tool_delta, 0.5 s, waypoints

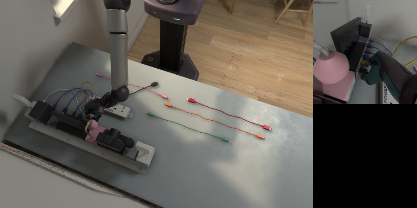R -318 964 372, -23 88 -42, -91 -4 42, 5, tips 15 33 124, 15 62 125, 6 45 62, -10 43 56, -22 42 51. Base. Camera 1797, -1 90 43, 100 1 0

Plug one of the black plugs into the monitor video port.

R511494506493500513495t504527489i505473488m500500501r500500499l501499500 B500500500
